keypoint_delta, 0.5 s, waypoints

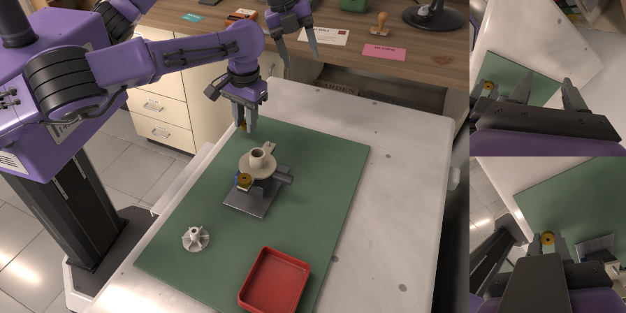R -3 533 633, 0 100 -1, 79 0 -62, 26. L 132 416 728, 33 94 -11, 94 -33 -2, 57. Camera 582, -4 71 70, 100 5 0

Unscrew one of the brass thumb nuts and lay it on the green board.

R501523500484499513513500491 L500500500501500500501500500
